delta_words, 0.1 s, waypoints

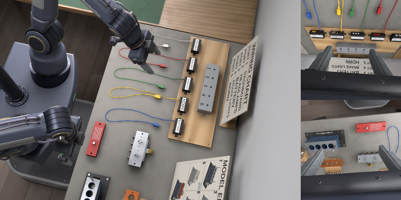R -236 1153 307, 0 100 0, 23 0 97, 110. L 15 1214 632, 45 88 -14, 29 0 96, 73. Base. Camera 1420, 0 93 37, 100 0 0

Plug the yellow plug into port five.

R left 38 up 2 near 43 tipaway 0 L left 9 down 49 near 43 tipnear 2 cw 1 tipright 6 close 43 B500500499
